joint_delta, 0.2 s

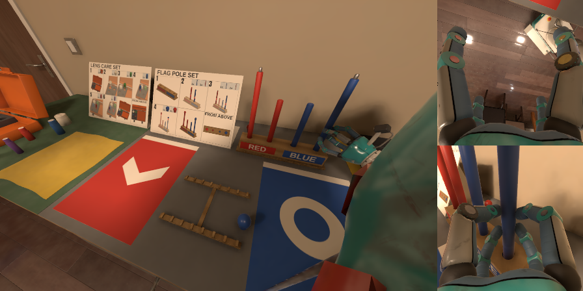R joints -17 72 -68 84 -85 -88 -56, 198 -608 951, 96 -27 3, -17 -69 -70, 26, tips 0 -23 122, 17 0 120, 0 16 122, -23 0 122. L joints 88 55 -62 90 -81 103 -35, 489 225 1272, 0 0 -100, 0 -100 0, 126, tips 0 73 123, 73 0 123, 0 -73 123, -73 0 123. Torso joints 630. Base. Head -42 39. Camera 139 -57 1235, 58 -52 -63, -67 -74 0

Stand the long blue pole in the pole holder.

R480496496503490480500503t500498500i502500500m500502500r498500500 L500501500502500500501500 B500500500
